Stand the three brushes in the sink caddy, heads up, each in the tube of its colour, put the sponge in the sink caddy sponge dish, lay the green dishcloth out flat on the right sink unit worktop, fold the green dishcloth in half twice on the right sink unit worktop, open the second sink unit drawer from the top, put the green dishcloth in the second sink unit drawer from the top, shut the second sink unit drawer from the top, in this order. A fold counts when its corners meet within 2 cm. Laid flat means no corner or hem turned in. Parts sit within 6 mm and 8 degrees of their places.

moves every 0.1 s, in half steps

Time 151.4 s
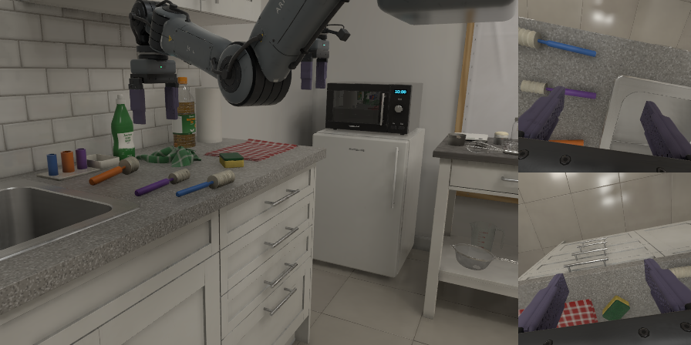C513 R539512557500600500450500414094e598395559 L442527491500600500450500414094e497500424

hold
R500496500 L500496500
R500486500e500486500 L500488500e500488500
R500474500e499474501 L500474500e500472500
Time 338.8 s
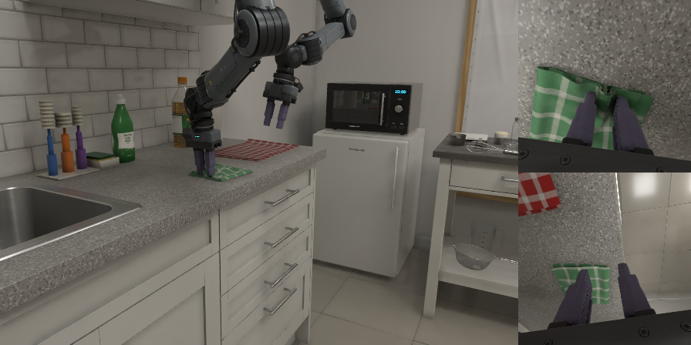C513 R512542583478597489586514451034e576459654 L462574555505600508414500550024e501480481

hold
hold
hold
hold
L499500501
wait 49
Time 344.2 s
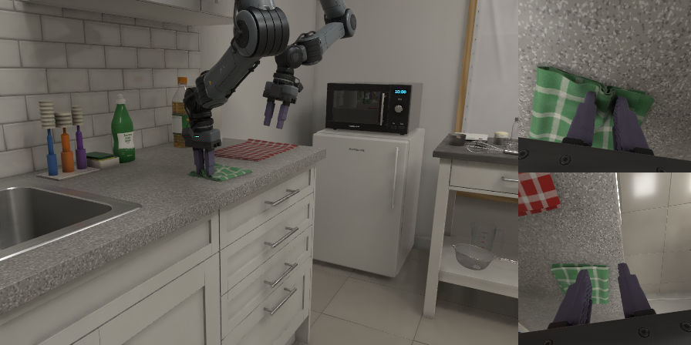C513 R512542583478597489586514451034e576459654 L462574556505600508413500550024e501480481

L500502500499500501503
L501502499499500501510
L503502497
L506502497500500500517
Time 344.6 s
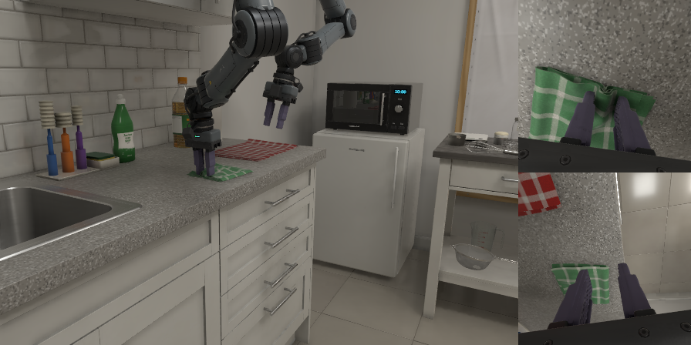C513 R512542583478597489586514451034e576459654 L462574555504600507413500550034e500480480

L506500497
L506500497500500500507
L507502496
L506500497
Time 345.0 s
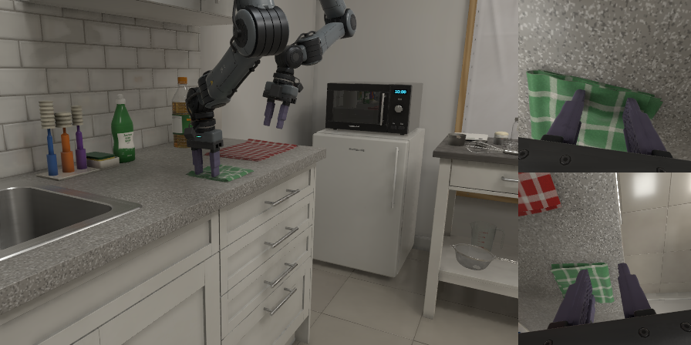C513 R512542583478597489586514451034e576459654 L464574554504600507413500550048e501480479

hold
hold
L500494500
L500486500
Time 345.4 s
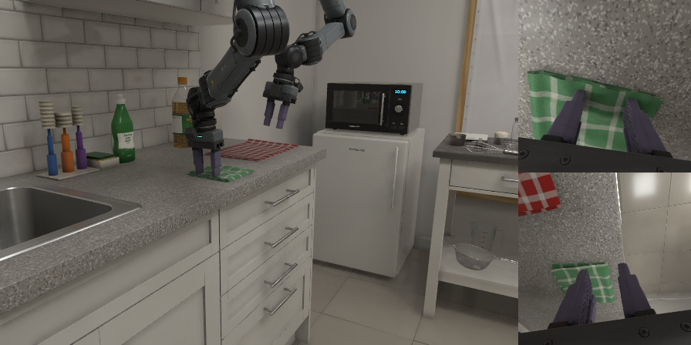C513 R512542583478597489586514451034e576459654 L464573554504600507413500550048e501479478

L503476497
L507470496500500500494
L513474493
L517480492
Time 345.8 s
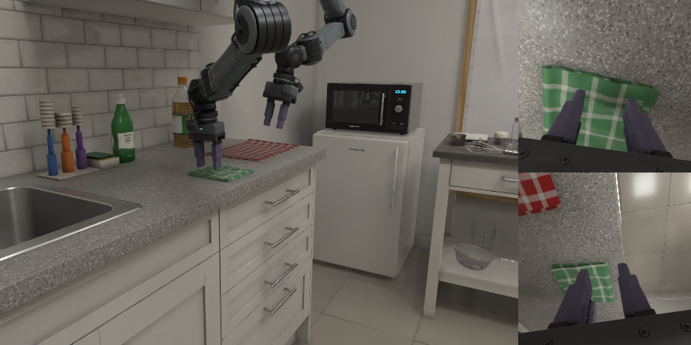C513 R512542583478597489586514451034e576459654 L465568554504600507413500550048e501478475

L510490493
hold
hold
hold
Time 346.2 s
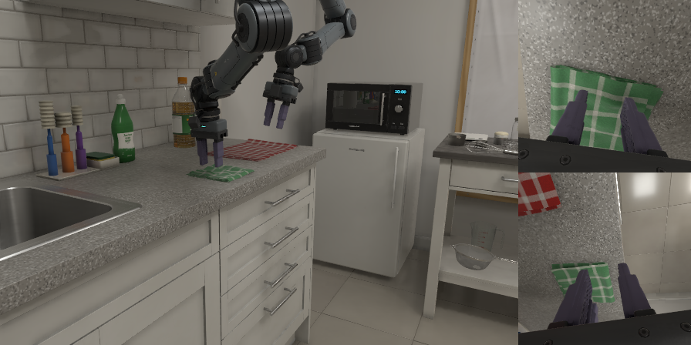C513 R512542583478597489586514451034e576459654 L467566553504600507413500550042e502478474

hold
hold
L504510499501500499500
L510522496e515498510
L509528494
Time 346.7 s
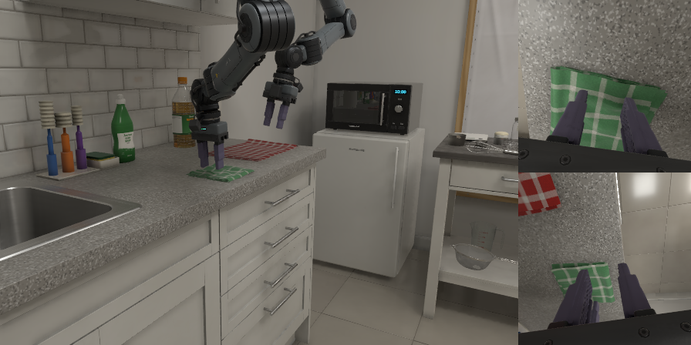C513 R512542583478597489586514451034e576459654 L468569552505600508413500550042e504477475

L503526497
L500520500
L501514501
hold
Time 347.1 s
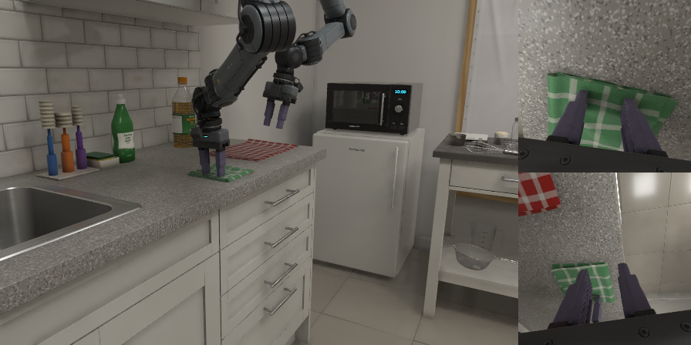C513 R512542583478597489586514451034e576459654 L468574552505600508413500550042e503478476

L499502499500500500493
L497500500
L496500501500500500490
L494500503
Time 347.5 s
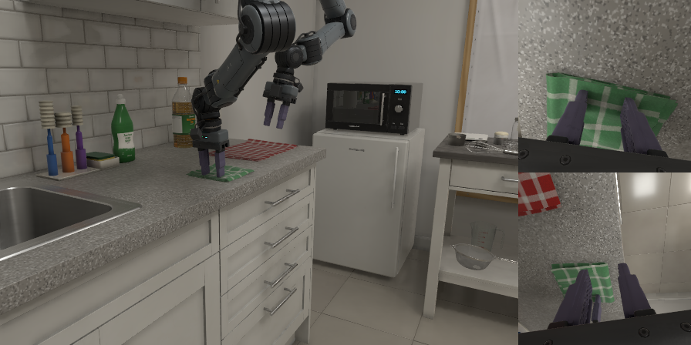C513 R512542583478597489586514451034e576459654 L468574552505600508413500550042e503478477

L494500503
L497500503500500500493
L497500503
hold
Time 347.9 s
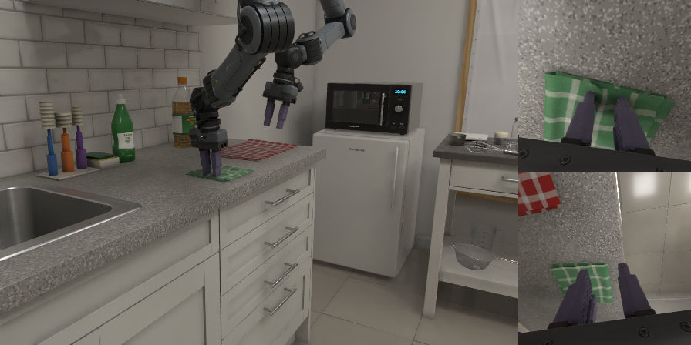C513 R512542583478597489586514451034e576459654 L467574553505600508413500550026e503478477

hold
hold
L497500500500502500495
L496500501500502500490
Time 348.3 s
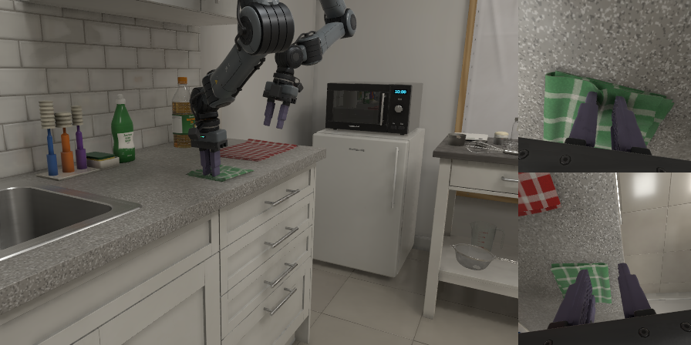C513 R512542583478597489586514451034e576459654 L466574553505600508414500551016e503478477

L494502503
hold
hold
L499500501500500500506
L497500503
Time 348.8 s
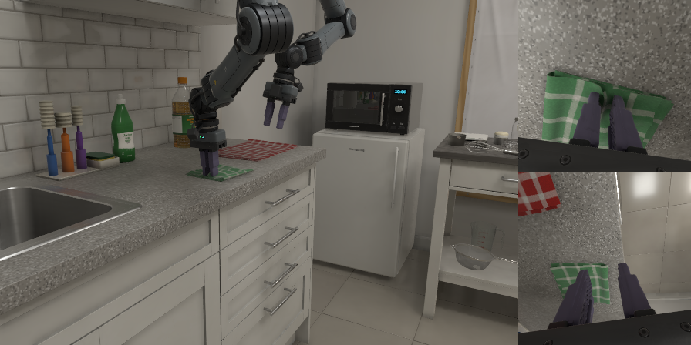C513 R512542583478597489586514451034e576459654 L466574553505600508414500551016e502479478

L496500501500500500512
L496502501
L494502503500500500515
L494500506
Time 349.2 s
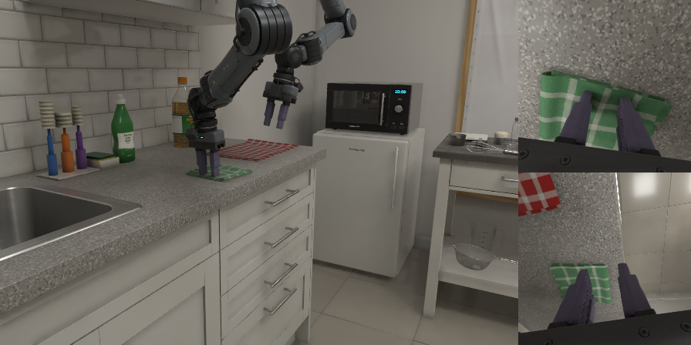C513 R512542583478597489586514451034e576459654 L465574554505600508414500551033e502479479

L496500504
hold
L500500500
L500494500
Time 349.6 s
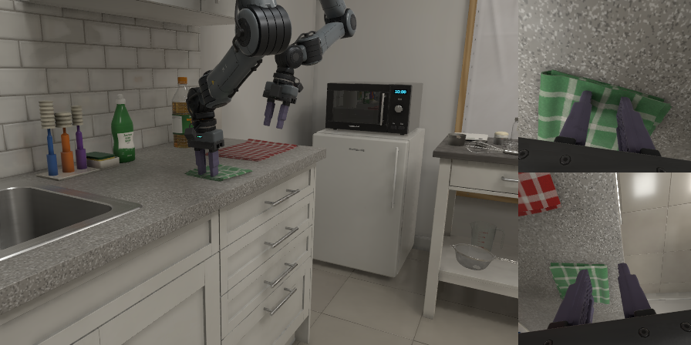C513 R512542583478597489586514451034e576459654 L464574554505600508414500551033e502479479

L500486500
L504474499
L507466496
L507470493
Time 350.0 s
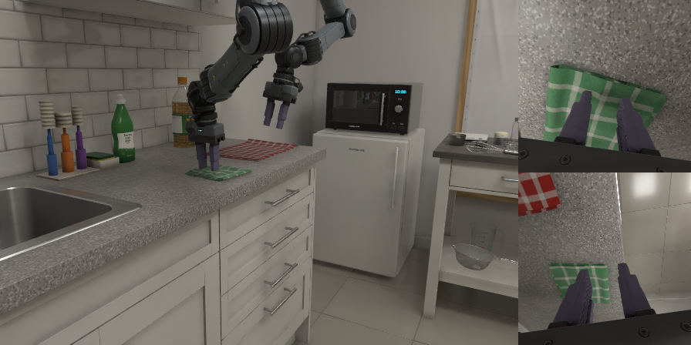C513 R512542583478597489586514451034e576459654 L465569554505600508414500551033e502478477

L510478493
L509486497
hold
L499500499
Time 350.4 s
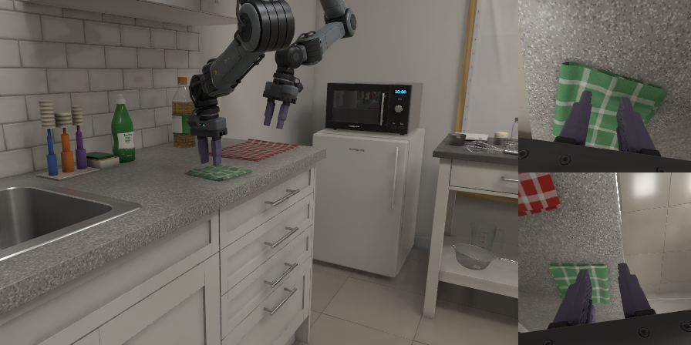C513 R512542583478597489586514451034e576459654 L466565553505600508414500551033e503477474

hold
hold
hold
L506492492501500501500
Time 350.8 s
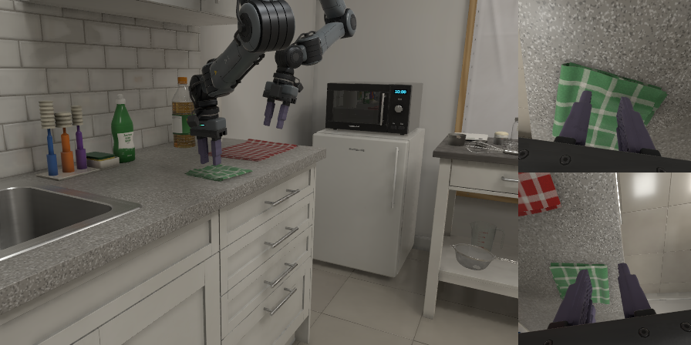C513 R512542583478597489586514451034e576459654 L466565553504600508414500551033e503477474

L512480480503500503500
L523466464506500506500
L532454452511498509500e521458421
L538448444511500509500e521448413
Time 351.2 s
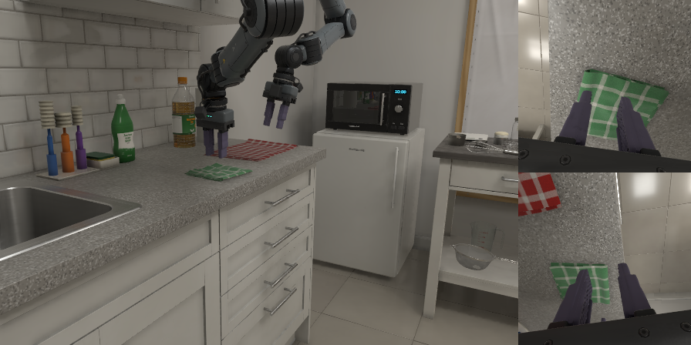C513 R512542582478597489586514451034e576459654 L472557544500599514414493550033e506471462

L535448447511500509500e508444417
L525460462507500507500e500456436
L517476475504500504500e499472462
L507490490e499486482
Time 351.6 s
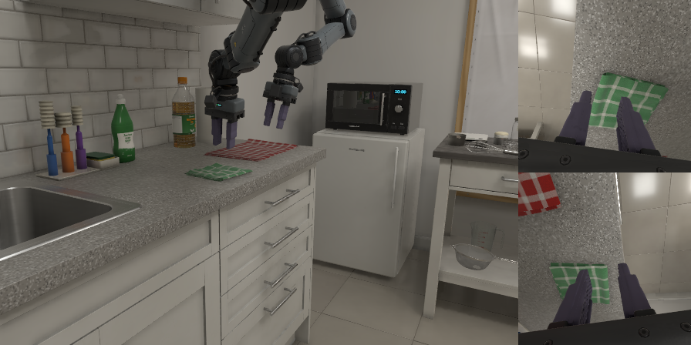C513 R512542583478597489586514450034e576459654 L477549536495598518414486550033e507462448

L503496497
hold
hold
hold
B494499499
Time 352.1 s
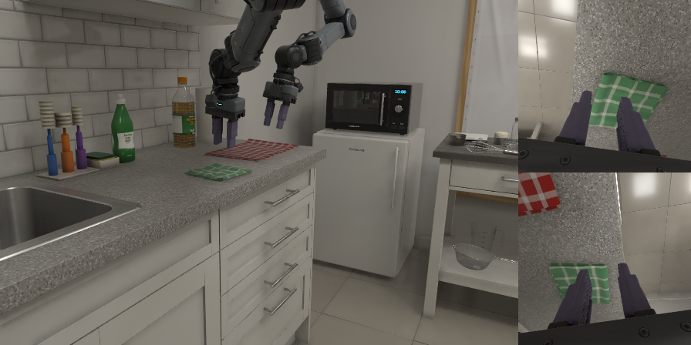C513 R512542583478597489586514451034e576459654 L477549536495598518414486550033e507461447

B485498498
B474497496
B463496495
B454495494
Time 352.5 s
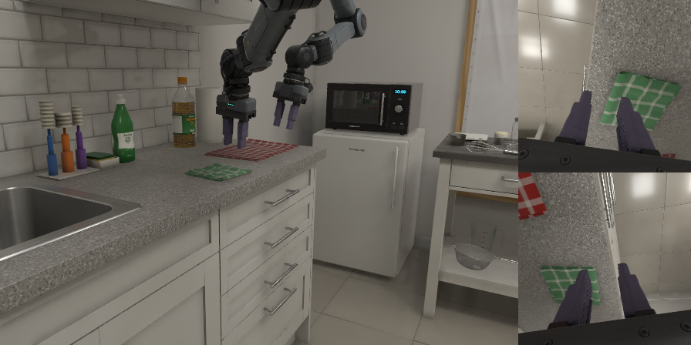C513 R524542578478597489585514449034e592459647 L489549532495598518415486551033e520461441

B447495493
B442494492
B438493491
B436493491
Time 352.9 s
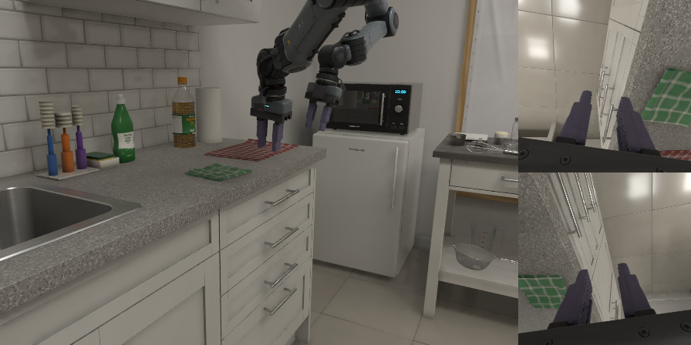C513 R547542569478597490584514448034e613459639 L510549524496598519416487553033e537461434

B436493491
B437494491
B441494492
B446494493
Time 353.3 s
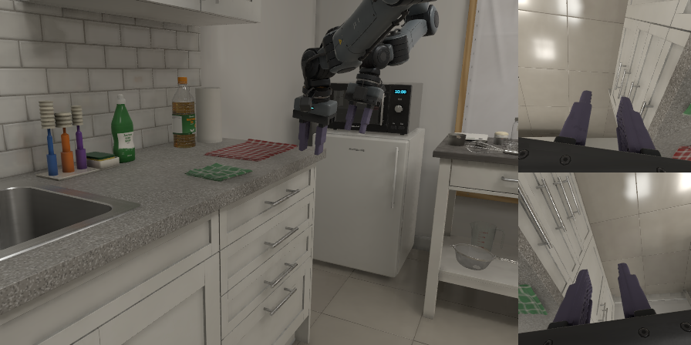C513 R573542558477597490583514445034e641459626 L536549514496598519418487555033e560461423

B454495494
B462496495
B471497496
B482498497
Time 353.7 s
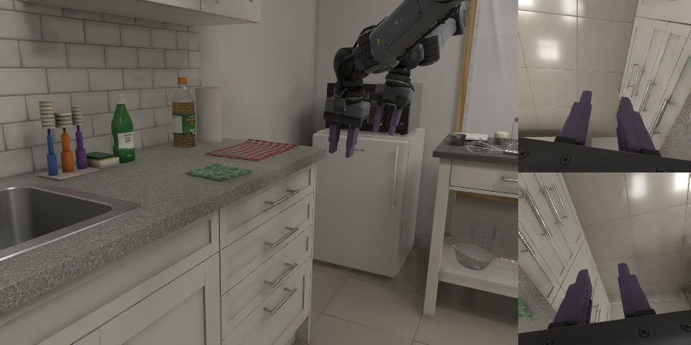C513 R590542550477597491582514444034e659459617 L552549507497598519418487556033e574461416

B493499499
hold
hold
hold
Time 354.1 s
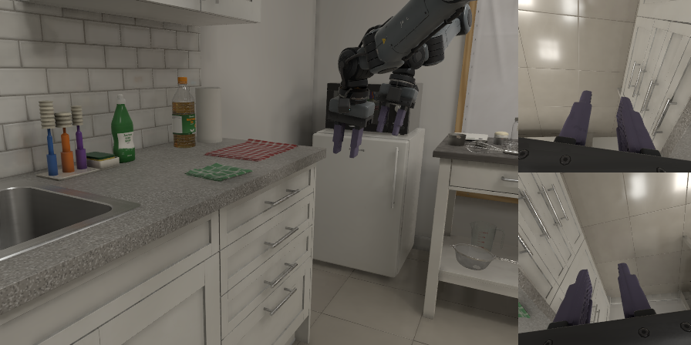C513 R591542550477597491582514444034e661459616 L553549506497598519419486556033e575461415

hold
hold
R500506500 L500506500
R500516500e500516500 L500516500e500516500
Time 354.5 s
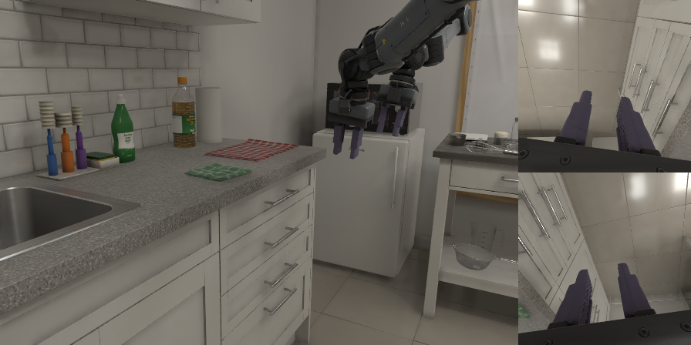C513 R591543550477597491582514444034e661459616 L553550506497598519419486556033e576461415

R500526500e500530500 L500526500e499530499
R500536500e500538500 L500536500e499538499
R500546500e500540500 L500544500e501540501
R500552500e499542499 L500552500e503544503
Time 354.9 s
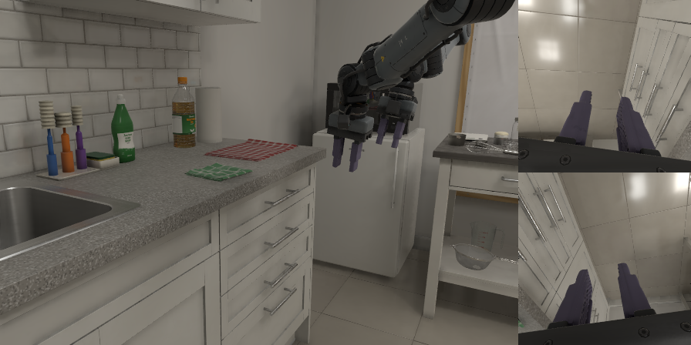C513 R592554550477597491582514444034e661469616 L553560506497598519419486556033e576472416

R500546500e500542500 L500546500e501542501
R500540500e500540500 L500540500e500540500
R500538500e500540500 L500540500e500540500
R500540500e500540500 L500540500e500540500
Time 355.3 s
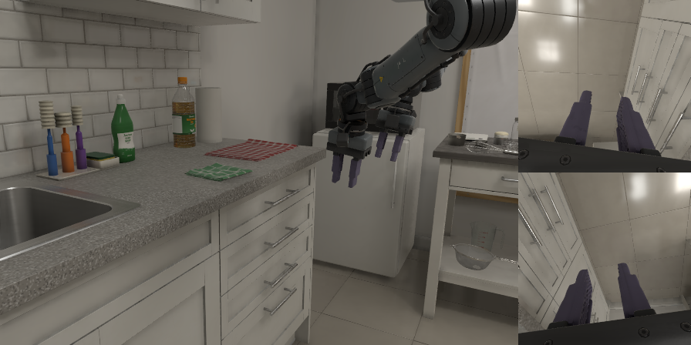C513 R592562550477597491582514444034e661476616 L553568506497598519419486556033e576478416

R500542500e500540500 L500540500e500540500
R500538500e500540500 L500538500e500540500
R500538500e500540500 L500538500e500540500
R500540500e500540500 L500540500e500540500
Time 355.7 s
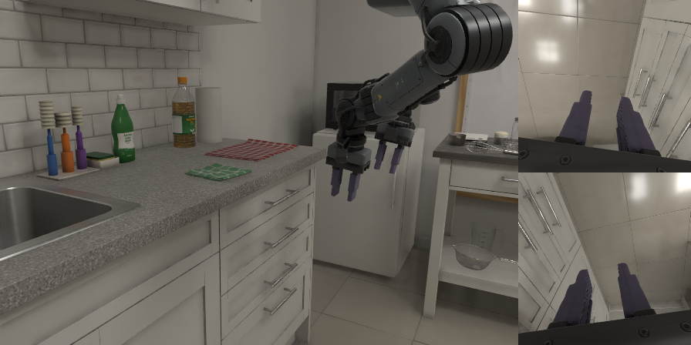C513 R592571550477597491582514444034e661485616 L553577506497598519419486556033e576487416

R500540500e500540500 L500540500e500540500
R500540500e500540500 L500540500e500540500
R500538500e500540500 L500540500e500540500
R500540500e500540500 L500540500e500540500
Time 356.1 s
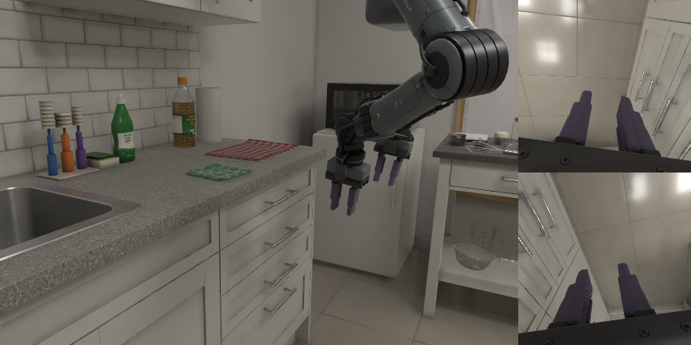C513 R591580550477597491582514444034e661494616 L553586506497598519419486556033e576496416

R500540500e500540500 L500538500e500540500
R500536500e501538501 L500536500e499538499
R500526500e501536501 L500528500e499536496
R500516500e500526503 L500516500e499526496
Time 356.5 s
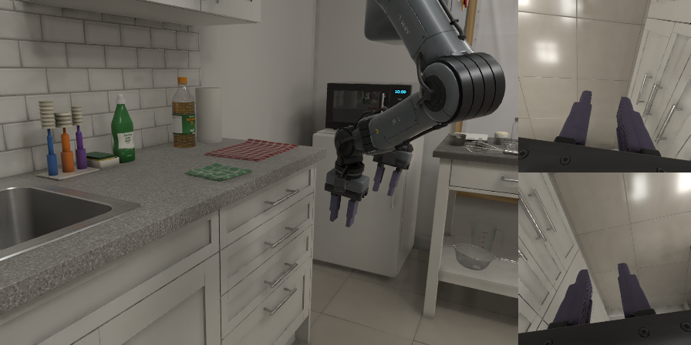C513 R592587550477597491581514444034e661502616 L553593506497598519419486556033e576505415

hold
L500502500
hold
R500502500
hold
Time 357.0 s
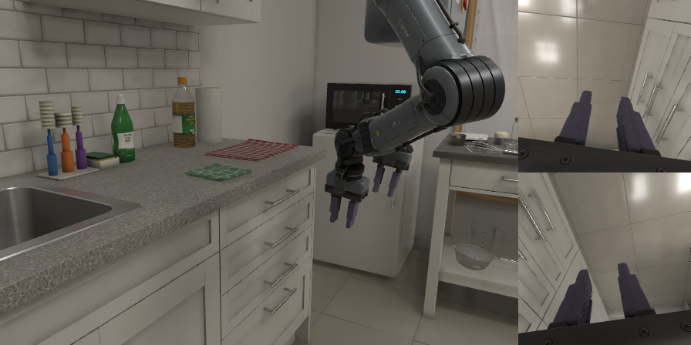C513 R591587550477597491582514444034e661504616 L553594506497598519419486556033e576506415

R497504503500500500493
R487510510503500503500
R473520521507500504500
R454534530510500507500
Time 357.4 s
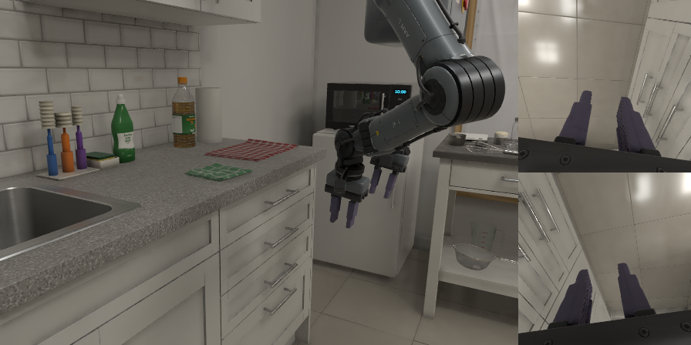C513 R587591553475597494581518444027e658506615 L553594506497598519419486556033e576506415

R439544543513500510500
R431550550514500512500
R429552550514500512500
R427552551514500512500
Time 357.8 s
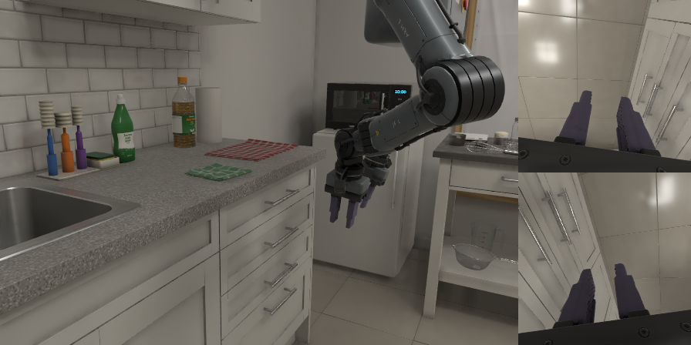C513 R574600562468595503579529447027e652511614 L553594506497598519419486556033e576506415

R427552551515500513500
R428550553517500512500
R430550551515502510500
R429550550514502512500
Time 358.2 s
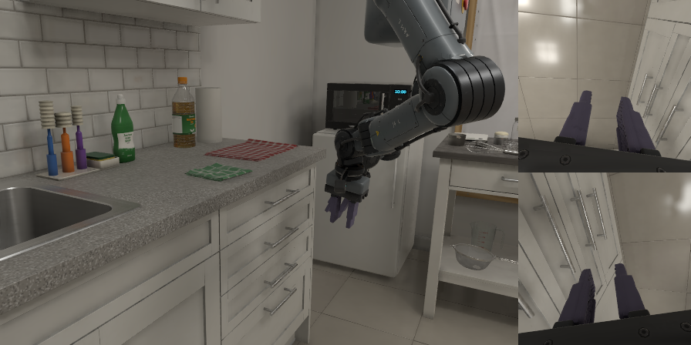C513 R558612574460590514576542450027e643517610 L553594506497598519419486556033e576506415

R429550550515500513500
R430550551515500513500
R430550551514500512500
R433548548515500510500
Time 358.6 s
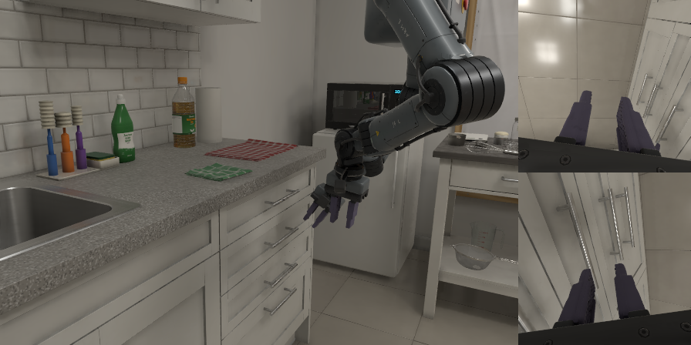C513 R542623585451584524571554456027e630522605 L553594506497598519419486556033e576506415

R440540541514500509500
R457528528510500507500
R474518519506500506500
R491510508
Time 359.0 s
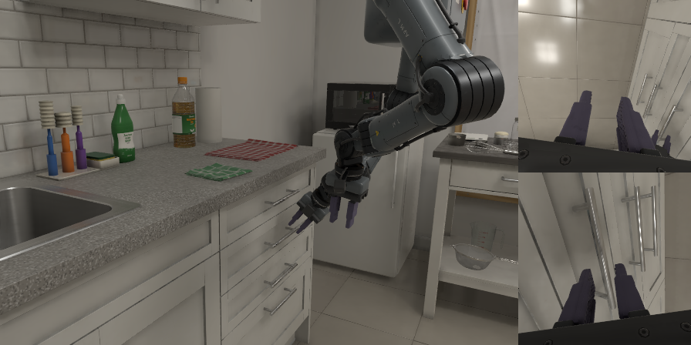C513 R532630592447579531568562460027e620525599 L553594506497598519419486556033e576506415

hold
hold
hold
L499500504
L493498513504500501500e491506503
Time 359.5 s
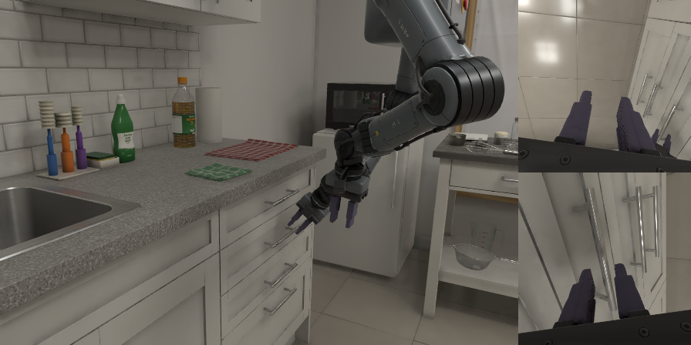C513 R531631592446579531568562460027e620526599 L553594507497598519419486556033e576506415

L487496524506500503500e483510503
L480494534508502503500e476514507
L475492543513502504500e469516508
L471490550514502506500e460518511
